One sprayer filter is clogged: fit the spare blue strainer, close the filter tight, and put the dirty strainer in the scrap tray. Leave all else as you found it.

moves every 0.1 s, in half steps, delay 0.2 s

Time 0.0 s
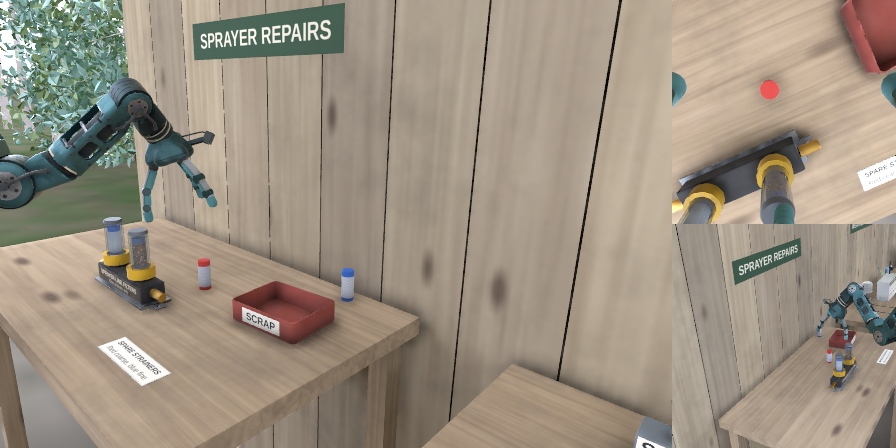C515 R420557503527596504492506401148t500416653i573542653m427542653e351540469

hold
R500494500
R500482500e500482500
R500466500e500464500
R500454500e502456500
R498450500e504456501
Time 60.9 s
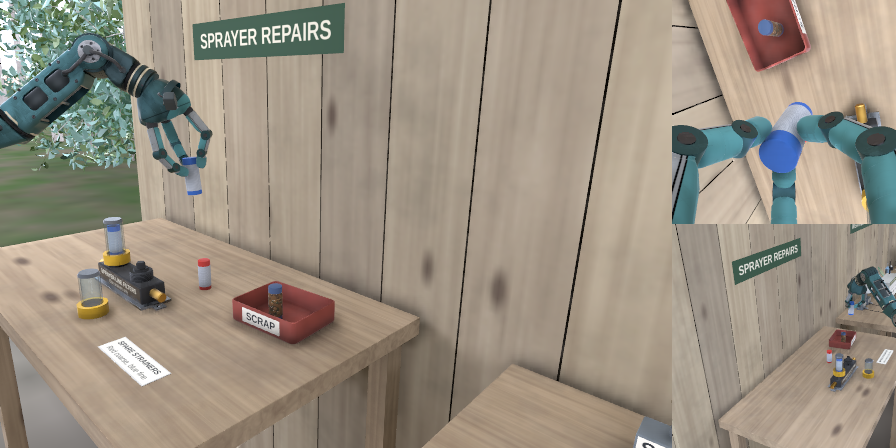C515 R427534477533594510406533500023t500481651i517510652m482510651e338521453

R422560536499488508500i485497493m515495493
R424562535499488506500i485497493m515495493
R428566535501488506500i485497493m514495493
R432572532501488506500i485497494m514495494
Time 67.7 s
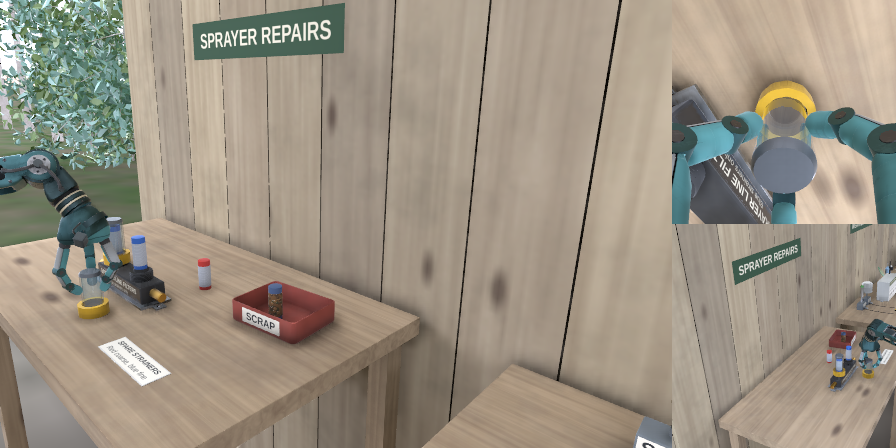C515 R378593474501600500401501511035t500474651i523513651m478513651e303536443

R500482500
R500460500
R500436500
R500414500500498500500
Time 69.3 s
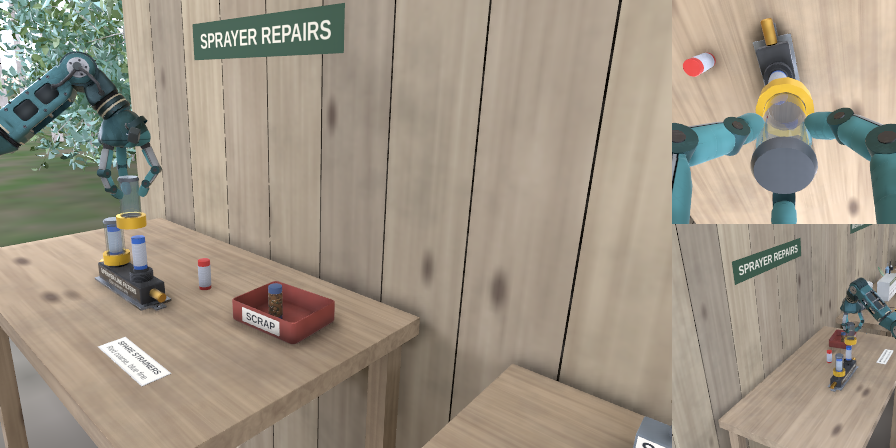C515 R395550493500600500400500492034t500475651i522513651m479512651e329524461

hold
hold
hold
R500518500
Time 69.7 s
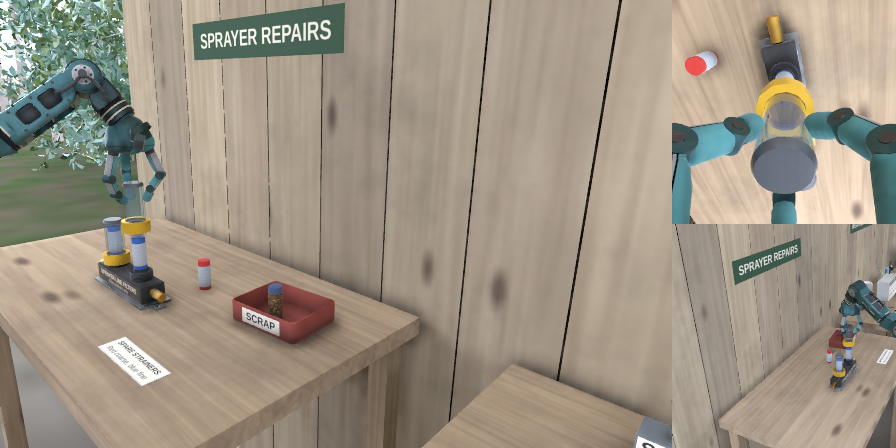C515 R396551494500600500400500491034t500475651i522513651m479512651e329525461

R498536498498500498500
R498548498
R498554500
R500560500
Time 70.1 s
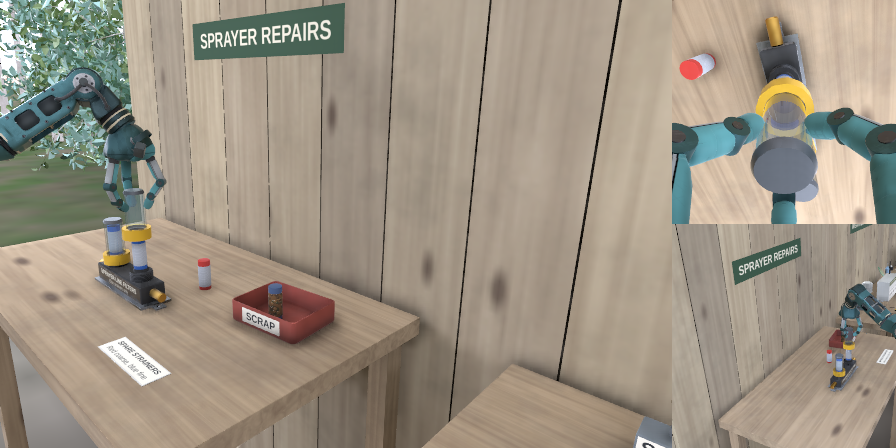C515 R395558493501600499400500491034t500475651i522513651m479512651e327526459

R500564500
R500554500
R500542500
R500534500
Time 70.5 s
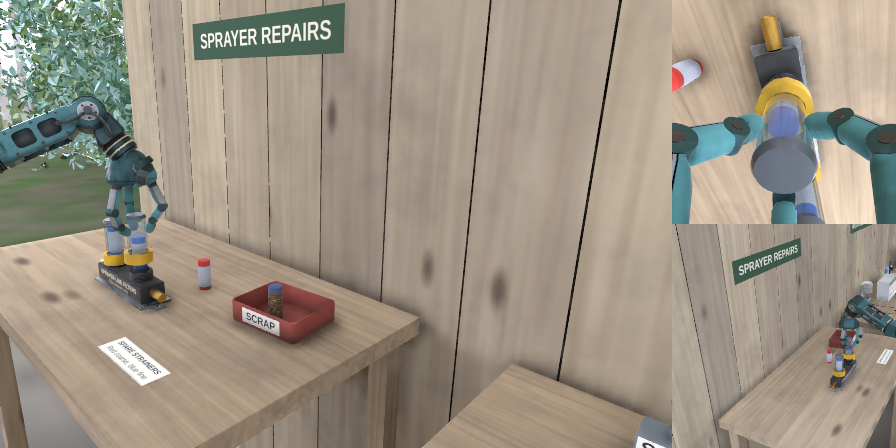C515 R395571494500600499400500491034t500475651i522513651m479512651e324528457

R500528500
R500516500
hold
hold
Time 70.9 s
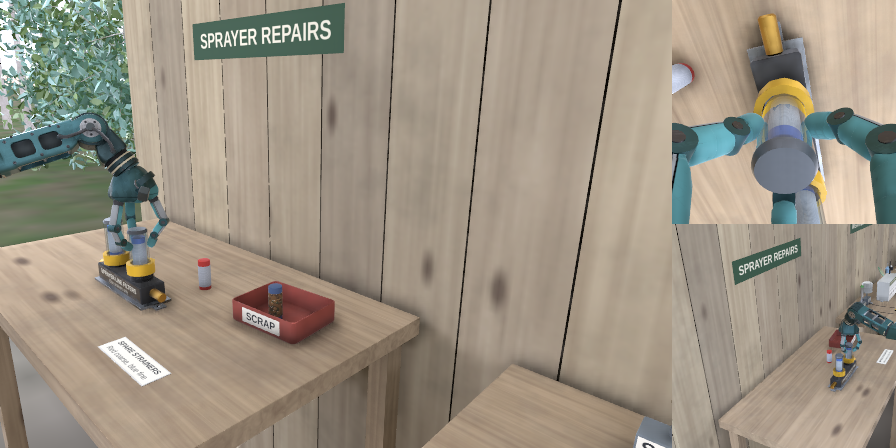C515 R396577494501600499400501491034t500475651i522513651m479512651e323528457

Rt500518492i477485487m522487488
Rt500506498i491495497m508495497
Rt500499500i500500501m499500500
Rt500499500i501500500
R500502500t500499500i501501500m499501500
R500506500500496500500t500498500i501501499m499501500
R500524500499488506500t500494500i505503500m494503500
R502544502498478514500t500486500i511506500m489506501
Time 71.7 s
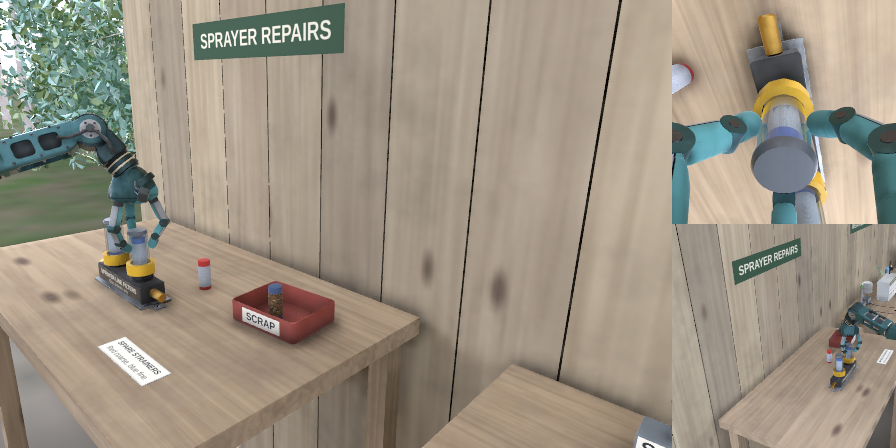C515 R396577494501600499400501491039t500472652i525514652m477513651e323529457

R504550501498474516500m489506501
R504546501498476514500t500493501
R502526502499484508500i503502501
R500508500
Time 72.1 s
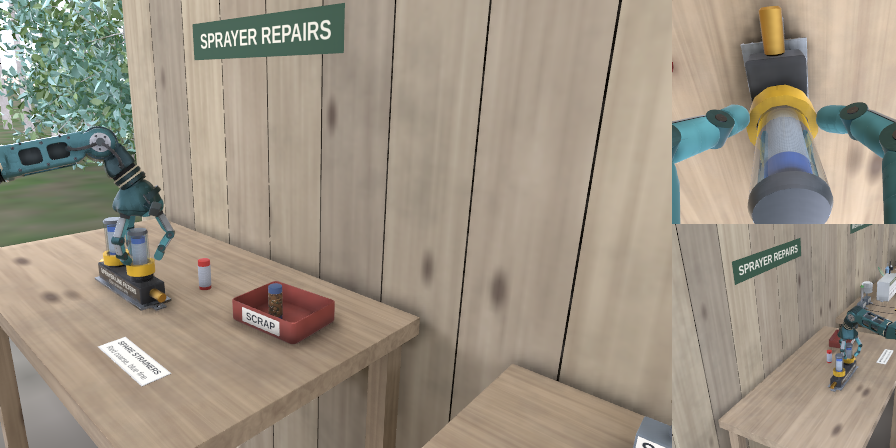C515 R396586494491600497404491475062t500459652i534520652m467519652e328526458

hold
hold
R500500500500502500500t500503500i497498500m502499500
Rt500505500i495497500m504498500
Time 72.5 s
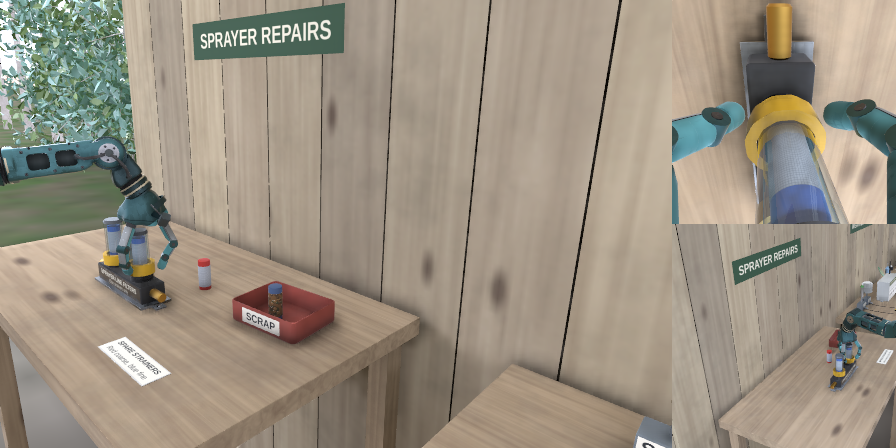C515 R396588494489599497405488471066t500459653i536521653m465520652e328526458

Rt500505500
Rt500505500i495497500m504498500
Rt500502500i496498499
R500500500500510500500t500510497i487492495m511493496
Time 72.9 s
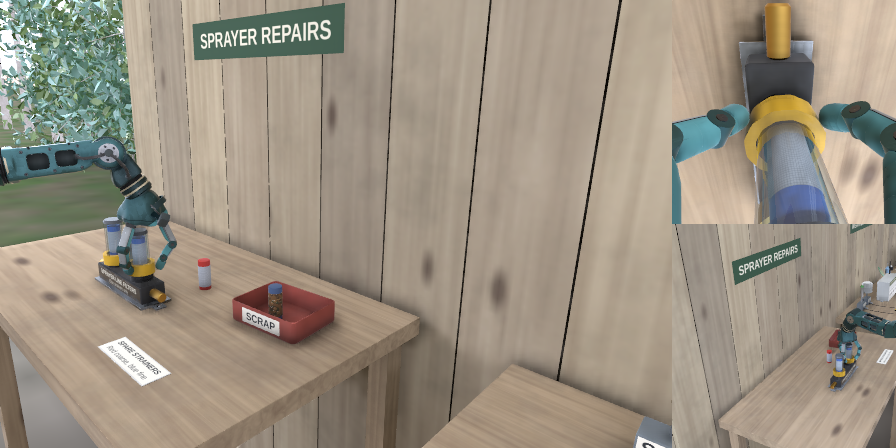C515 R396588494489599497405488471057t500463653i533519653m468518652e328526458

R500502500500548500500t500517494i478487491m520489492
R498502500500588500500
R498500498500606500500t500514495i481489492m517490493
R498500498500610500500i482489493m515491494
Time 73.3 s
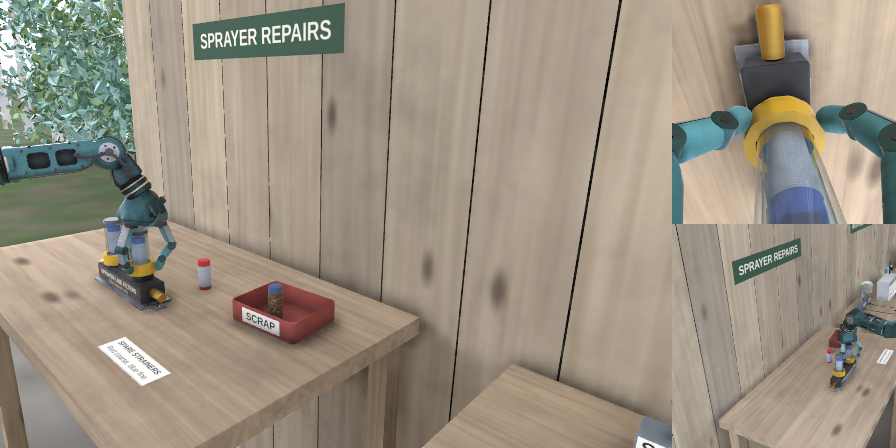C515 R396589494488599500401488496052t500466652i530518652m471517651e329525460

R498500500500612502500t500513496i483490494
R496500501500612502500m515491495
R496500501500610500500
R496500501500610500500
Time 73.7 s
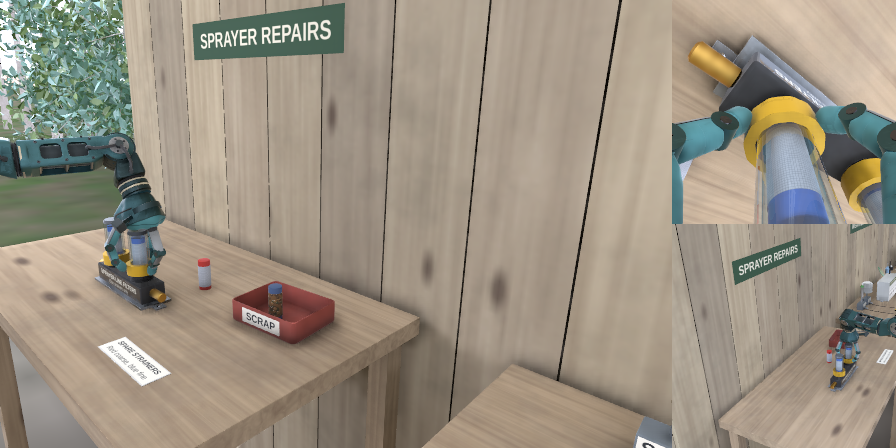C515 R396589493492599509430488570052t500465652i530517652m471517651e335520465

R496500503500610502500
R496500503500610502500
R496500503500610502500
R496500503502612502500
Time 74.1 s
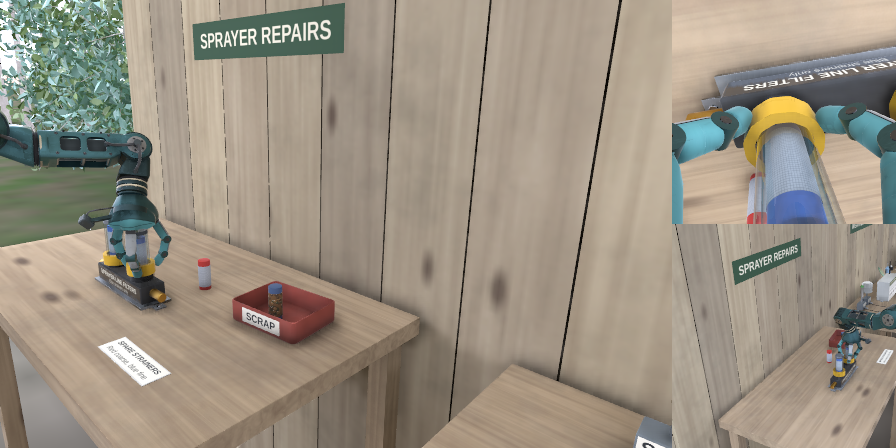C515 R396589493502599512505488599052t500465652i530517652m471517652e343512470

R497500505502610502500
R497500505502610502500
R497500505502610500500t500512496i484491494m514491494
R499500504502610500500
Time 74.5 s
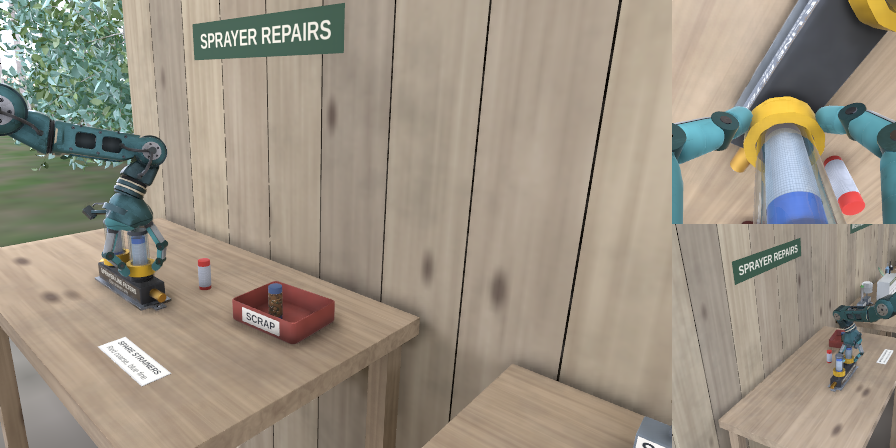C515 R396589493510599507577488563052t500466652i530517652m471517652e350505469

R499500504502610500500
R499500504502610500500
R501500504502612500500t500513496i483490494m516490494
R501500504502612500500
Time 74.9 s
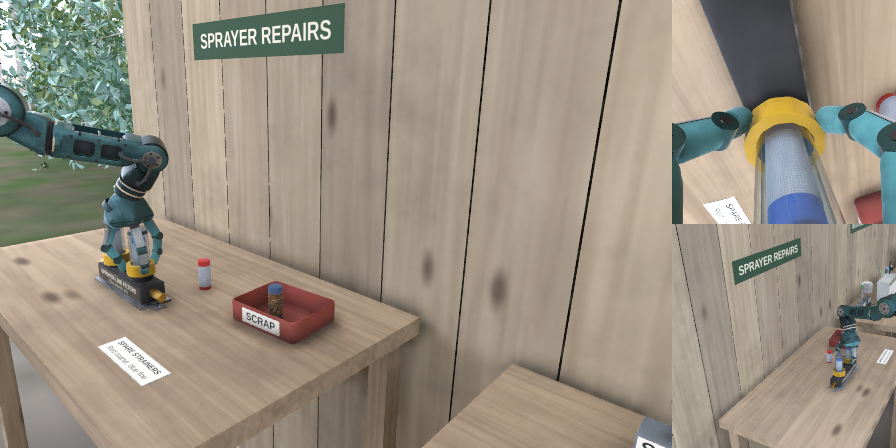C515 R396589493513599497598487485052t500466652i530517652m470517652e348510464

R501500504502610500500
R501500504502610500500
R503500504500610498500
R502500502500610498500
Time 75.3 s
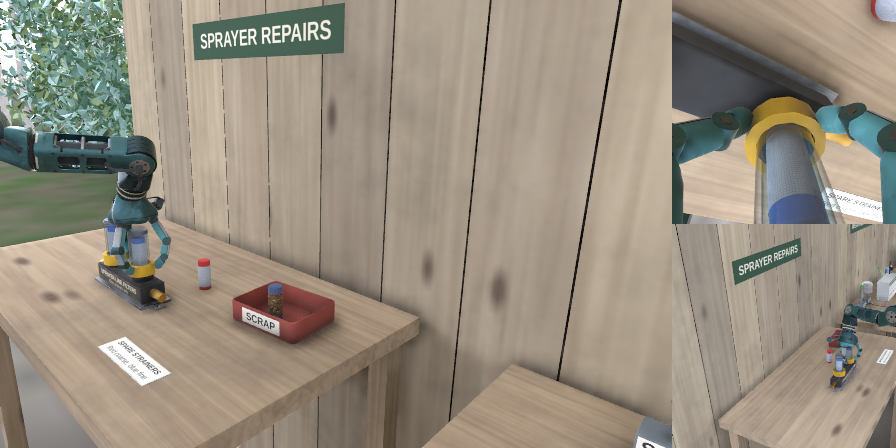C515 R396589493506599489554488417052t500466652i530517652m471517652e341518458

R502500502502610498500
R502500502500610498500
R500500500500610500500
R500500500500604498500
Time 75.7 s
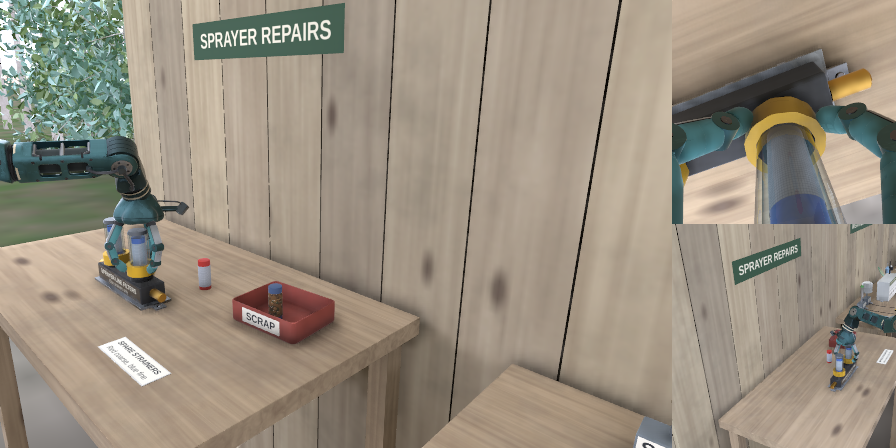C515 R396589494497599488475488404052t500466652i530518652m471517652e333524456

R500500502500564498500t500512497m514491495
R500500502500522498500
hold
Rt500511496i484491494m514492495
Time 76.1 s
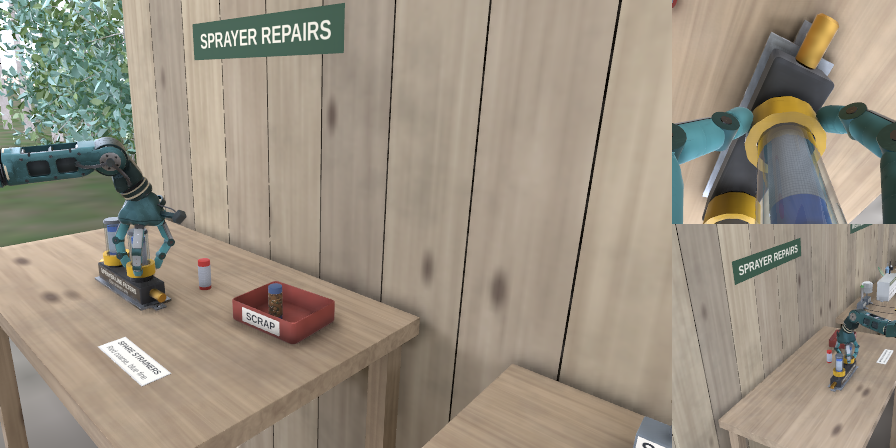C515 R396589494491599493425488435052t500466652i531518652m471517652e329526456

Rt500508497i488493496m510494496
R500498500t500503499i496498499m504498499
Rt500499500i500500501m499500500
R500498500498498500500t500499500i501500500m499501500
R500498500498490500500t500498500i501501500m498501500
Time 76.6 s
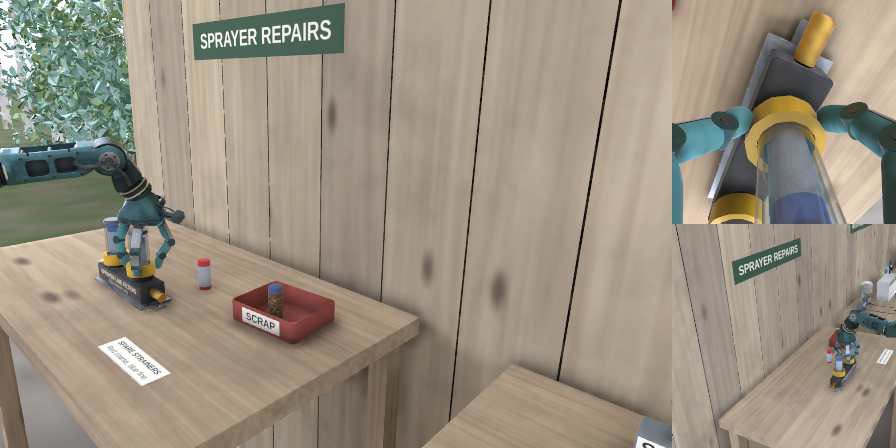C515 R396589494491599493425489435054t500465652i532518653m470517652e329526456

R498500500498452500500t500498500i501501499m498501500
R498502498498412500500t500496500i502501499m497502500
R500502500498392500500i503501499
R500500500498386500500i502501500
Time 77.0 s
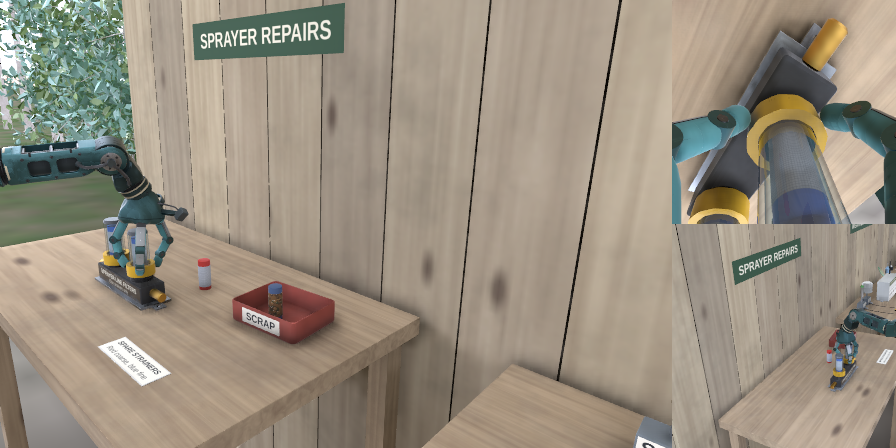C515 R395589494494599489452487413060t500462652i534520652m468519652e331525456

R500498500500384500500t500499500i501500500m499501500
R500500500500384500500m499501500
R500500500498384500500t500499500
R500500498498384500500
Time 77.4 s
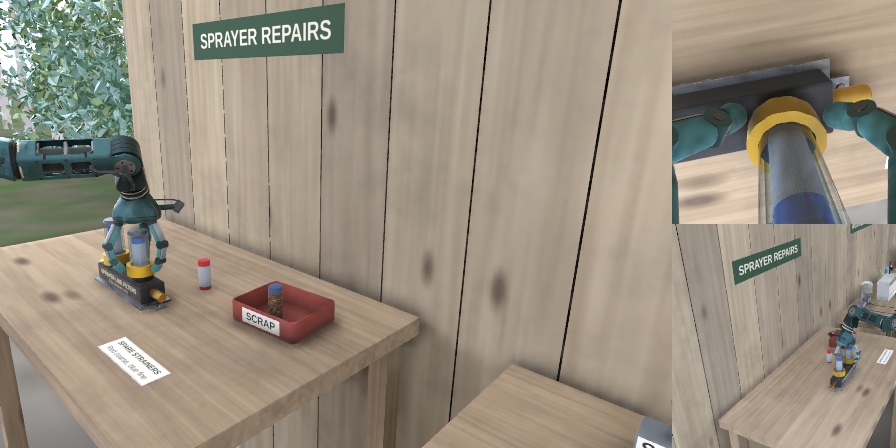C515 R396589494505599488535486407064t500460652i536521652m466520652e339520458

R500498498500384500500
R500498500500384500500
R500500500498384500500
R500500500498384500500
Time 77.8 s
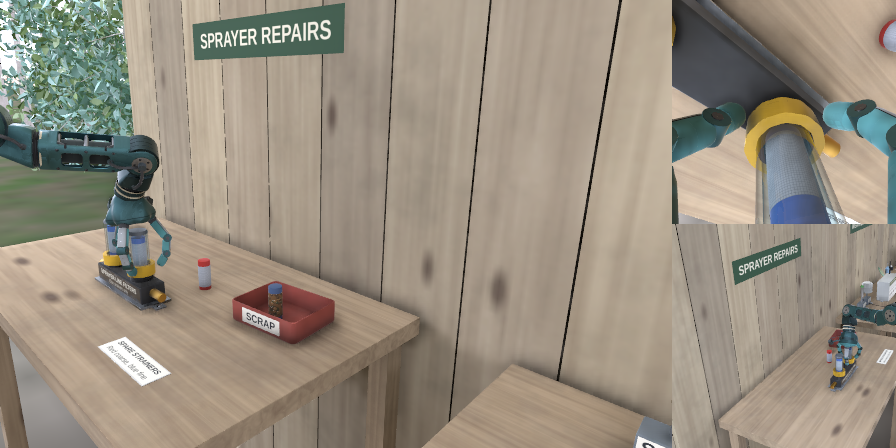C515 R396589494514599496594486468065t500459652i536521652m465520652e347512463

R500498500500384500500
R500498500500384500500
R500500500500384500500
R500500500498384500500
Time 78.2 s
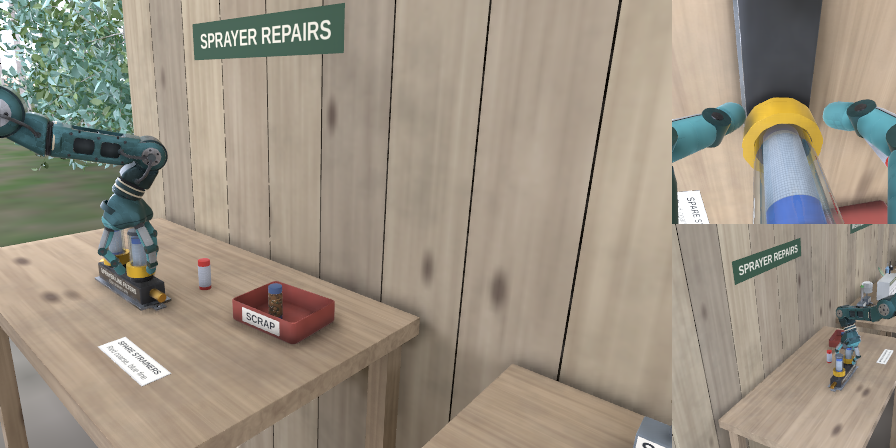C515 R396589494513599506589485542065t500459652i536521652m465520652e349508467

R500500500498384500500
R500500500500384500500
R502500500500384498500
R500500500500384498500
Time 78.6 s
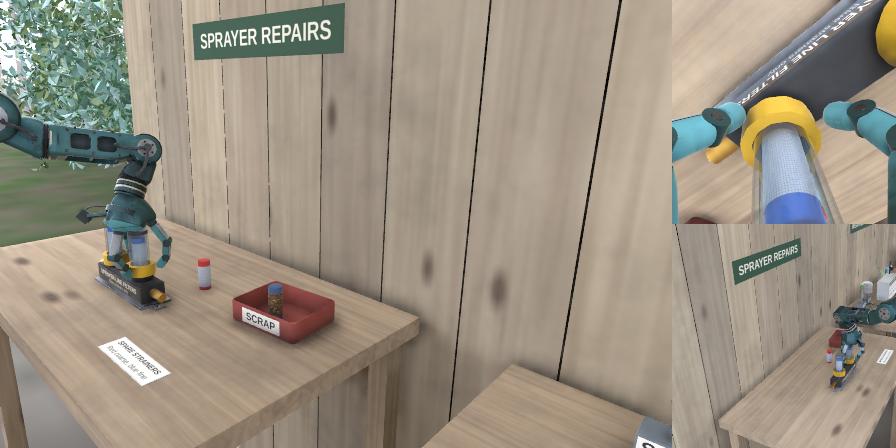C515 R396589494502599514514485598065t500459652i536521652m465520652e343512469

R500500502498384500500
R500500500498390500500
R500500500500428498500
R500500498500474498500
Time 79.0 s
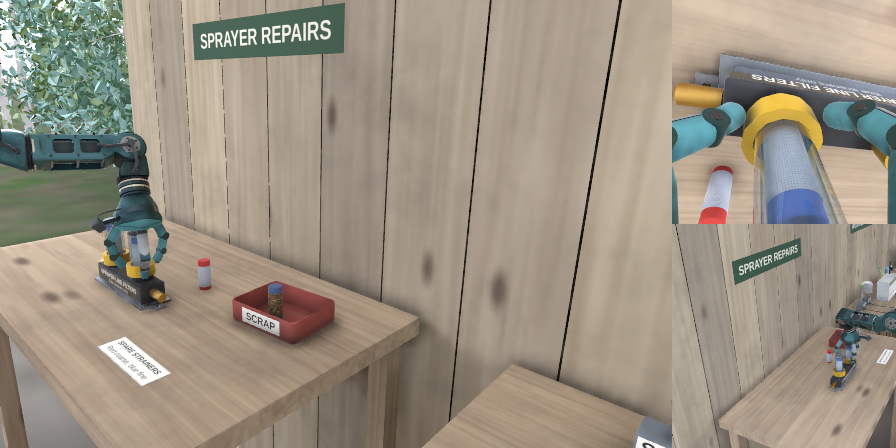C515 R396589494490599510434486574065t500459652i536521652m465520652e335520465

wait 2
Rt500501500i499499500m501499500
R498502500500502500500t500504500i496498500m503498500
hold
R500500500500510500500t500504500i496498500m503498500
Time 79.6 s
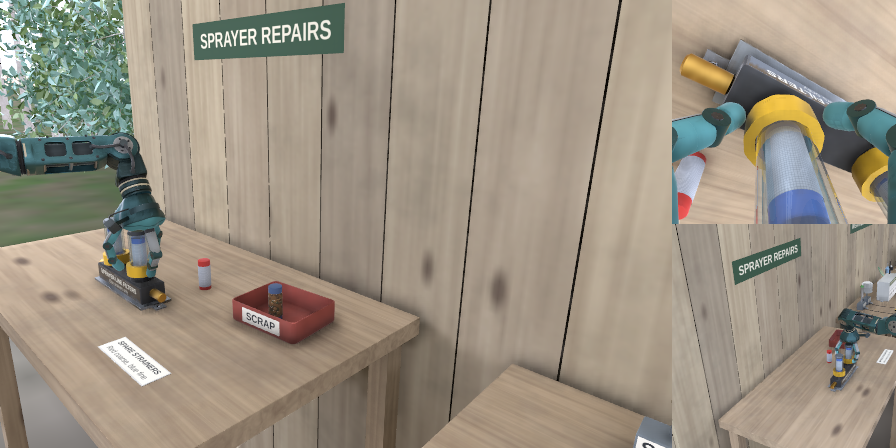C515 R396589494490599509426487566064t500460652i535520652m466520652e334521464

R500500500500550502500t500499500i496498500m503498500
R498500500502592502500t500502500
R498500500500612500500t500513496i485492495m514492495
R498500500500616500500t500524492i475485489m525486489
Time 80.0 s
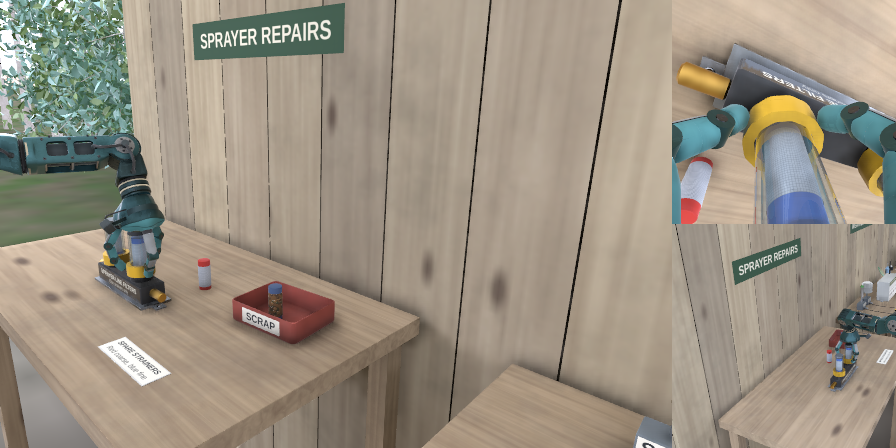C515 R396589494492599512446486583056t500462652i531518652m470518652e337518466

R498500500500616500500t500527490i472484485m529483485
R498498500500616500500t500524492i475485488m527484487
R498498500500616500500t500522492i477487489m525485488
R498498500502616502500t500520493i479488490m523486489
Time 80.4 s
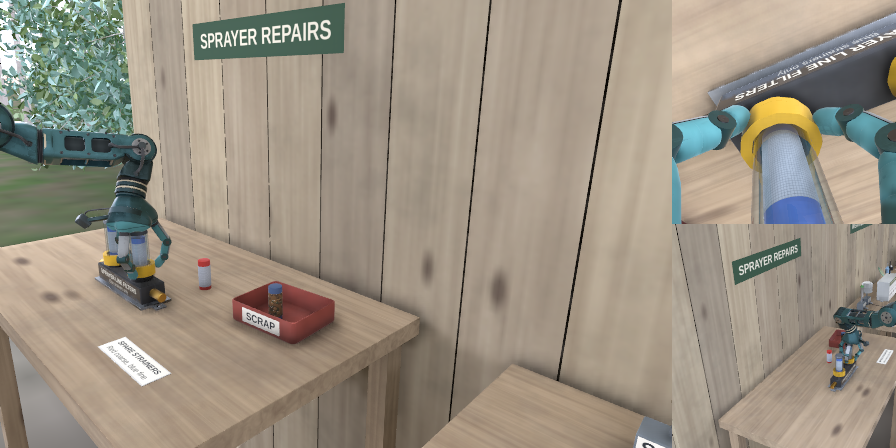C515 R396589494505599513529486595051t500464652i528516651m471517651e345510469

R498498500502616502500i480488491m522486490
R496498503500616500500t500519494i481489492m521487491
R496498503500616500500m521487491
R496498503502616500500t500518494m521487491
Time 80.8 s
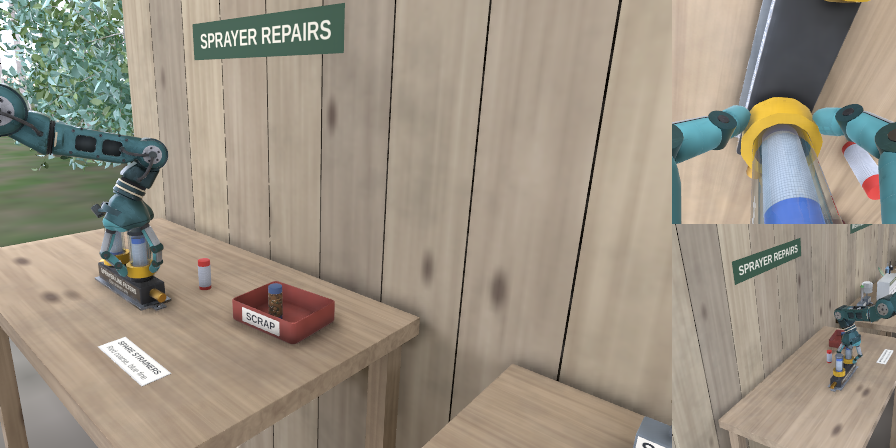C515 R396589494513599505591486538051t500464652i528516651m471517651e350507468

R496498503502616500500i482490492m520487491
R497498505502616498500m520487491
R497498505502616498500t500517495i482490493m520487492
R499498504502616498500m520487492
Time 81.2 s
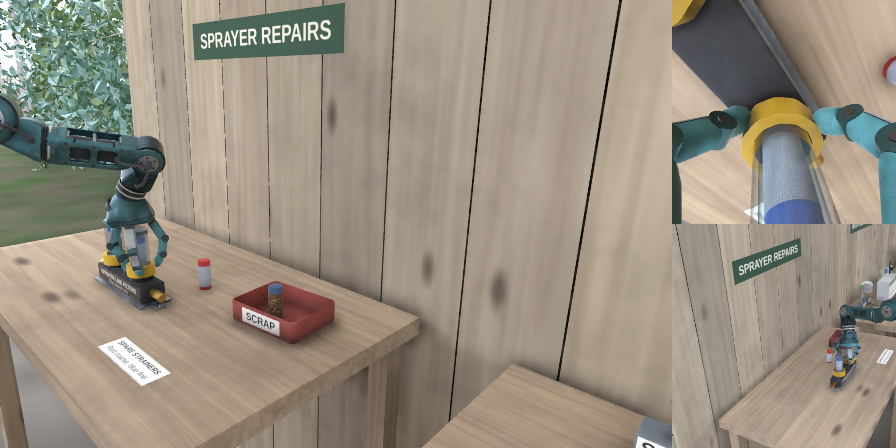C515 R396590493512599493588486454052t500464652i528516651m471517652e346513462

R499498504502616498500m519487492
R499498504502616498500t500516495m519487492
R499498504502616498500i482490493m518487492
R501498504499616496500t500515495i483491493m518488492
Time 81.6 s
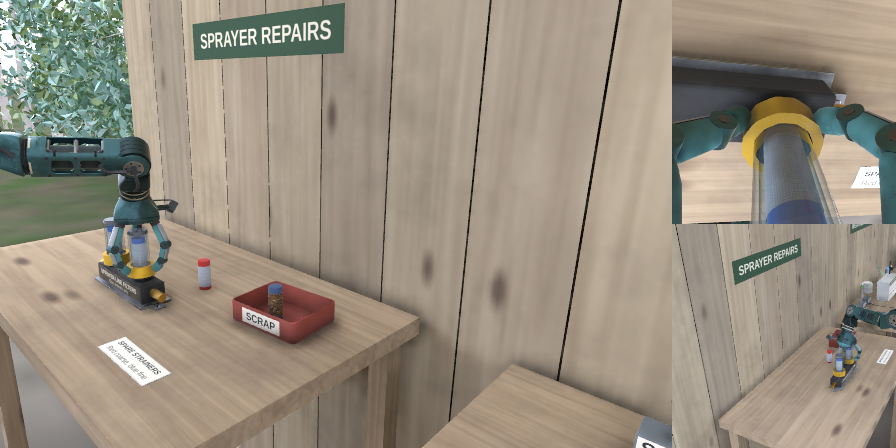C515 R396590493502599486521486403052t500464652i529517652m471517652e338521457

R501498504499614496500m517488492
R501498504499606496500m517488492
R501498506501570496500i483491493m517488492
Rt500516495i482490493m518487492
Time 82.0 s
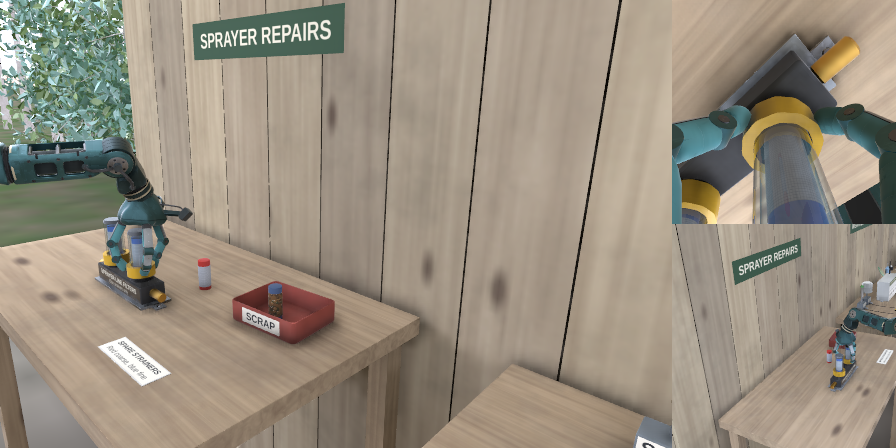C515 R396590493490599489440485421052t500464652i529517652m471517651e331525457

R501498506500504498500t500517495i481490492m518487492
Rm518487492
Rt500514496i485492494m515489494
Rt500505498i494497498m506496498
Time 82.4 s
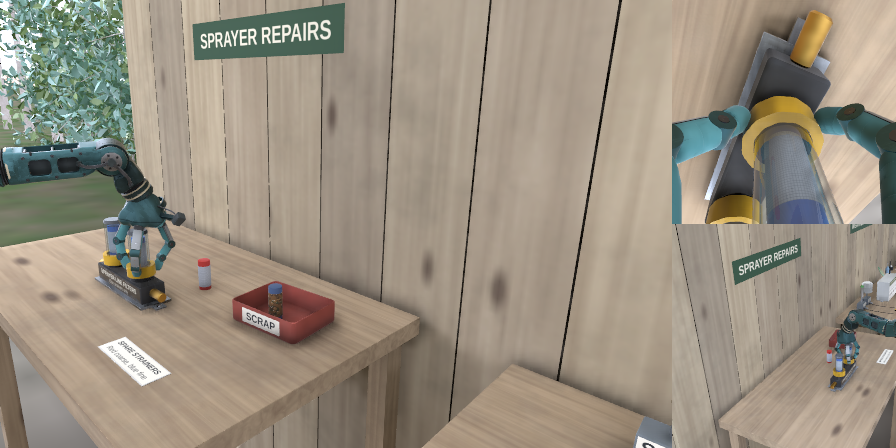C515 R396590493489599491425486436052t500464652i529517652m471517651e330525457

Rt500499500i501500500m499500500
Rt500499500
R501498504500492498500t500498500i501500500m498501500
R500498502500456498500t500498500i500500499m498501500
R500500500498414498500t500497500i500500499m497501500
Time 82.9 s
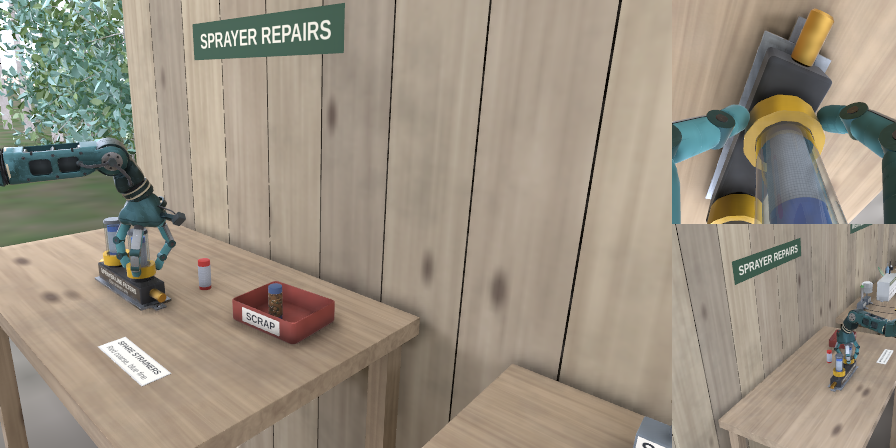C515 R395590494489599491425486435056t500463652i532519652m470517652e330525457

R502500500500392498500t500499500
R502498502500386500500
R500500500500384500500
R500500500500384500500
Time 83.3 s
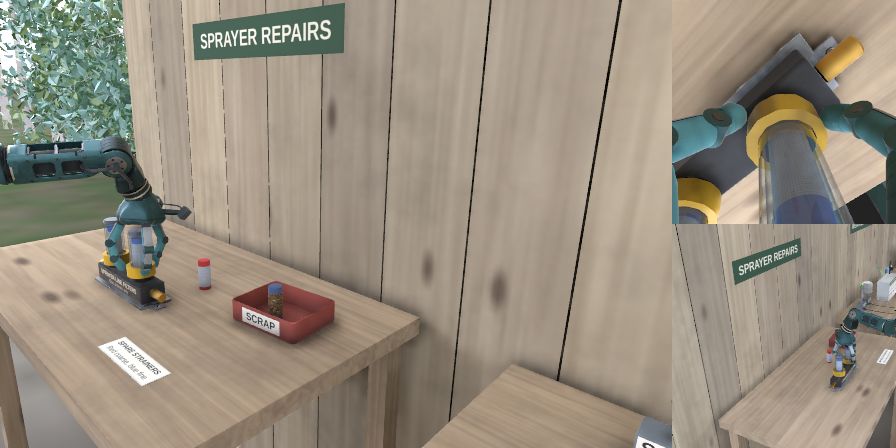C515 R395590494497599486479486403061t500460652i534519652m468519652e335523457

R500500500500384500500i499500500
R500498500500384500500i501500501m499501500
R500498498500384500500i502501501
R500500498500384502500m499501500
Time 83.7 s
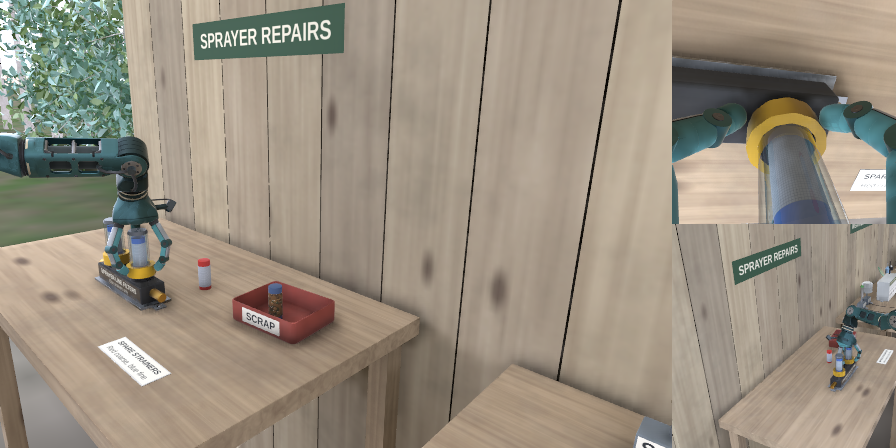C515 R396590494510599489561485422061t500460652i533519651m467519652e343516460

R500500500498384502500t500499500
R500498500498384500500m499501501
R500498500500384500500
R500500500500386500500
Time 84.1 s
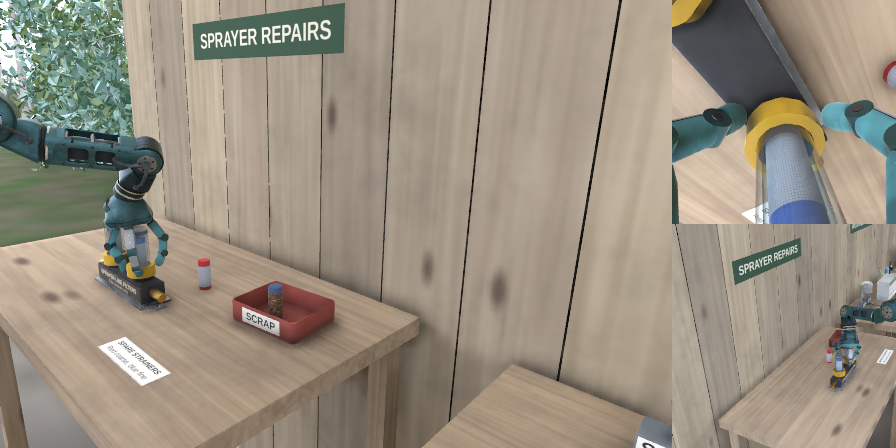C515 R396590494514599500599486498063t500460652i535520652m466520652e349508466

R500500500500384500500m499500500
R500500500498384500500t500500501
R500500500498384500500
R500500500500384500500
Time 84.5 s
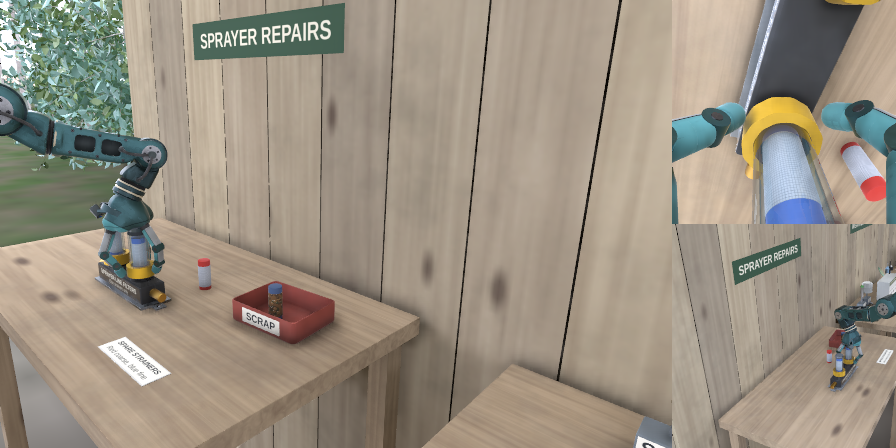C515 R396590494509599511565486575064t500459652i535520652m465520653e347508470

R500500500500384500500
R500500500500386498500
R500500500500384498500
R500500500498386500500
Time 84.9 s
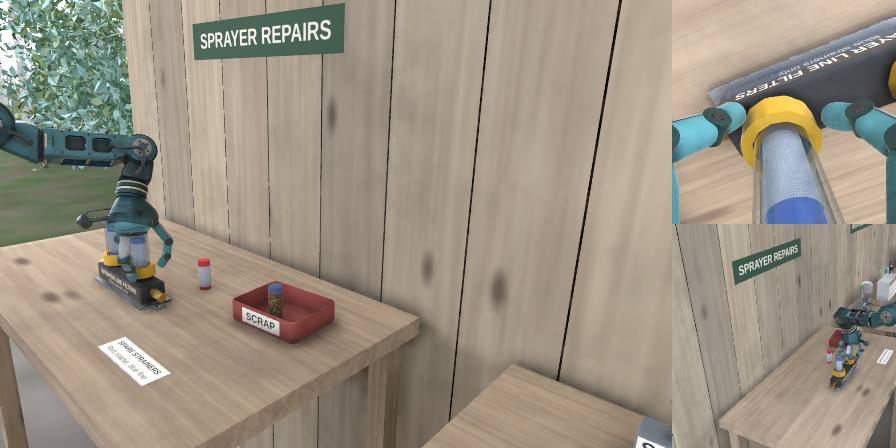C515 R396589494498599514484486598064t500459653i535520652m465520652e339516467

R502500500498424498500
R500500500500472498500
hold
hold
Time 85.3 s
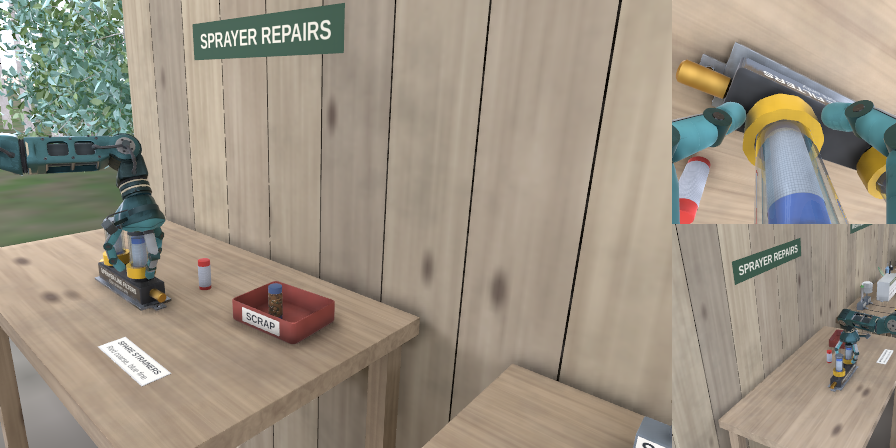C515 R396590494490599509427487567064t500459653i535520652m465520652e334521464

hold
hold
Rt500505500i496498500m504498500
Rt500506500
Rt500506500i496498500m504498500
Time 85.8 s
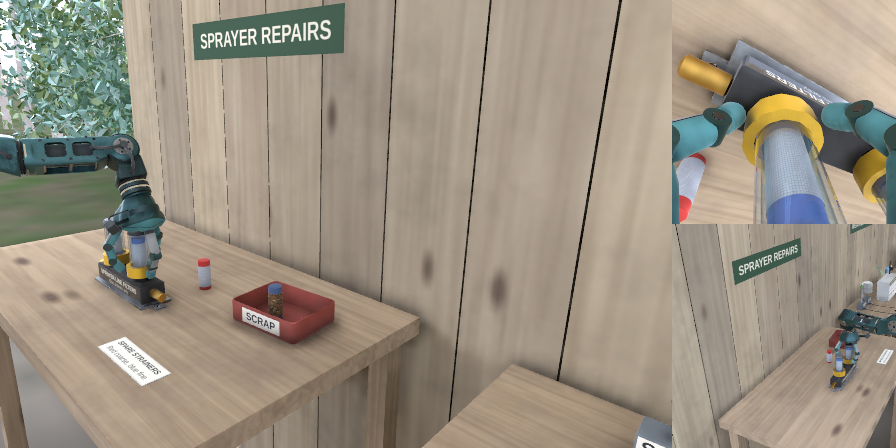C515 R396589494490599509427487567063t500460653i534520652m465520652e334521464

R500500500500508502500t500500499i497498500m504498500
R498500500500550502500t500507498i494496498m506496498
R496500501500594500500t500514496i485491495m514492495
R498500500500612500500t500521493i479488491m521488491
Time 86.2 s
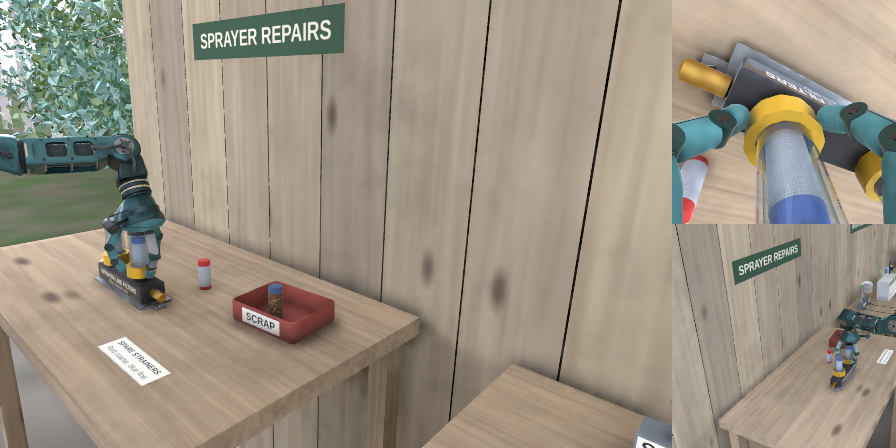C515 R396590493491599511438486577055t500463653i530518652m470517652e335519465

R498500500500614500500
R498500500500616500500t500518494i482490493m519489492
R498498500500616500500t500517495i484490494m517489493
R498498502502616500500t500516495i484491494m517490493
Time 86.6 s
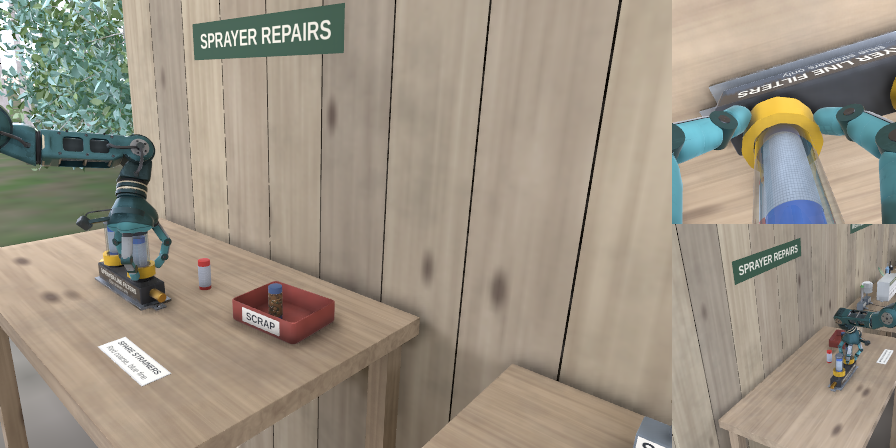C515 R396590493503599514518486597052t500464652i529516651m471517652e343512469

R498498502502616500500i485491494
R498498502502616500500m516490493
R498498502502616502500
R498498502502616502500
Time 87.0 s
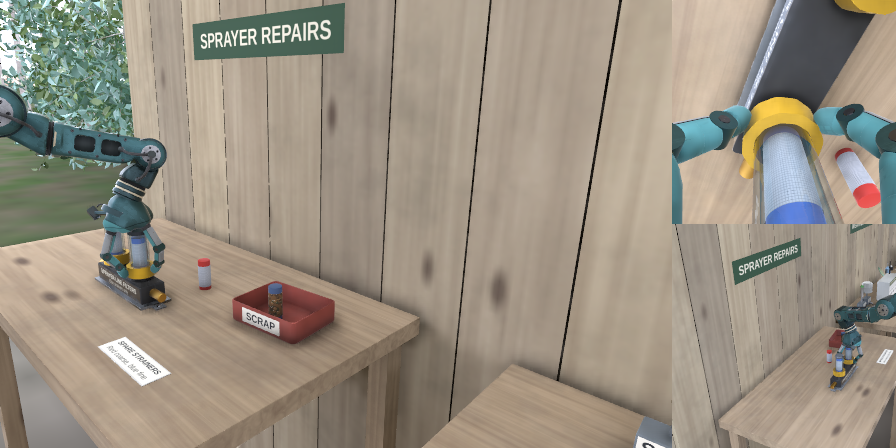C515 R396590493513599506587485548052t500464652i529517651m470517652e349507468

R498500502500616500500t500515495m516489493
R498498502500614500500m516489493
R498498502502616500500m516489493
R499500504502616498500m517489493
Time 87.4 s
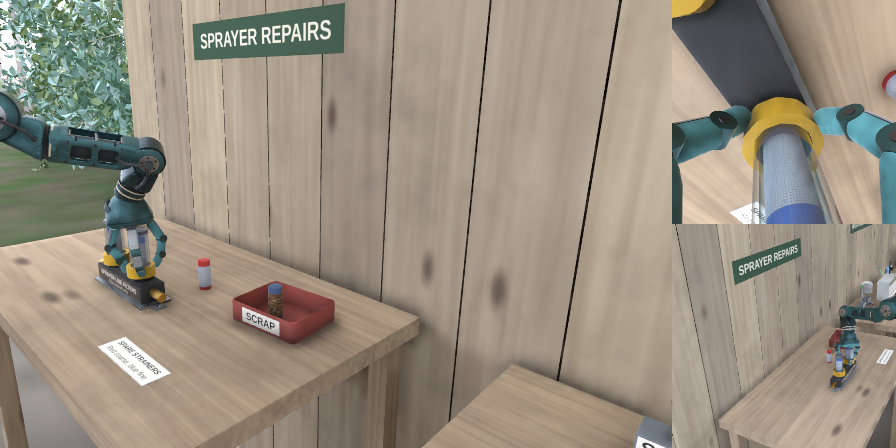C515 R396590493513599494592486464052t500465652i529517652m470517652e347511463

R499498504502616498500t500516495i484491494m517489493
R498498502502616498500m517488493
R501498504500616498500m517488493
R501498504500616498500m517488493
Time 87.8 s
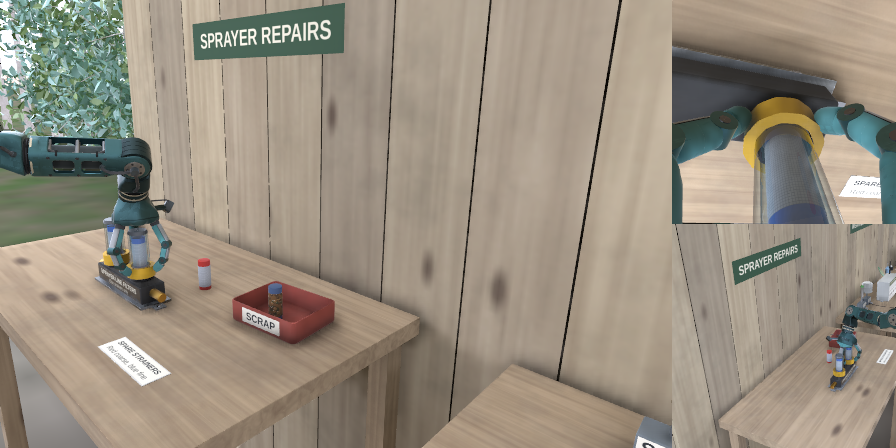C515 R396590493504599487531486406052t500465652i529517652m471517652e339520458

R500498502502616498500m517488493
R500498502500614498500m516488493
R500498502500606498500t500515496m516489494
R501498504500568498500m516489494
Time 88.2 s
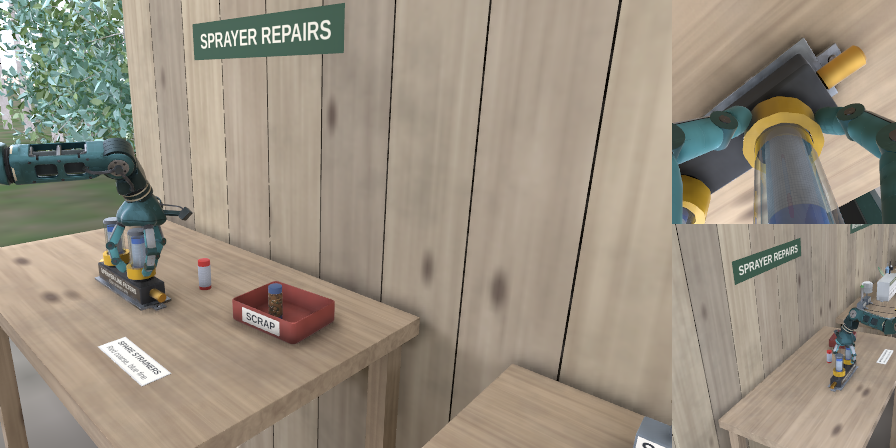C515 R396590493492599488448485416052t500465652i529517652m471517652e332524457

R501498504500526498500m516489494
Rm515489494
Ri484491494m515489494
Rt500512497i487493496m512491496
